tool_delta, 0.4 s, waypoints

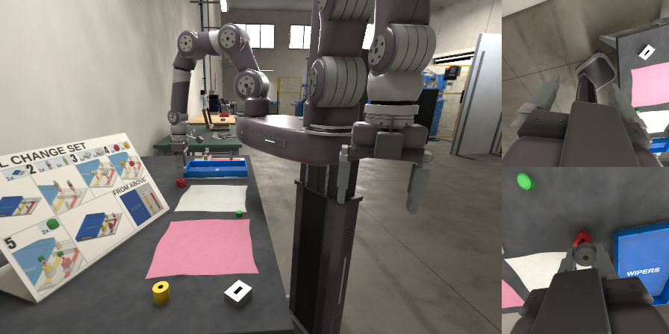R -299 317 1005, -1 100 0, -6 0 100, 39. L 207 167 369, 0 100 -1, -93 0 36, 94. Base. Camera 1236, 0 29 96, 100 -1 0

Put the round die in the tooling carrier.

R411632479499499500490 L500500500 B500500500
